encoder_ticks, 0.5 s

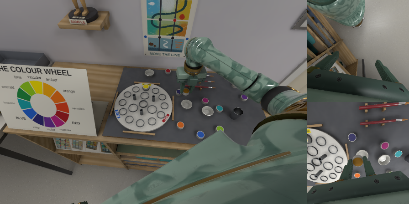R joints 19 51 -16 110 103 -132 -78, 387 -371 935, -1 1 -100, -46 -89 0, 30. L joints -24 14 -5 108 35 -86 43, 223 275 705, 10 -2 -99, -16 99 -3, 110. Torso joints 401. Base. Head -30 55. Camera 108 -36 1427, 50 -29 -82, -50 -87 0
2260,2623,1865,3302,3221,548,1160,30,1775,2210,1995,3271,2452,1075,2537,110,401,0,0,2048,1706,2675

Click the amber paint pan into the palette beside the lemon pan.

2485,2406,1745,3037,3085,529,1104,21,1774,2210,1995,3273,2453,1074,2537,110,401,0,0,2048,1707,2674
